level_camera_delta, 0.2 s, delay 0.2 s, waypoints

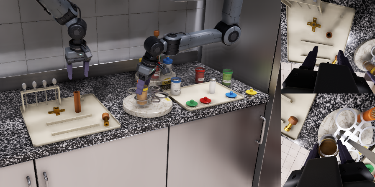R 9 563 1364, -23 97 10, 40 0 91, 53. L -264 481 1327, -9 98 19, 90 0 44, 59. Base. Camera 1522, 0 39 92, 100 -1 0

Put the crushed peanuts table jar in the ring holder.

R500520500501500500490 L500500500 B500500500
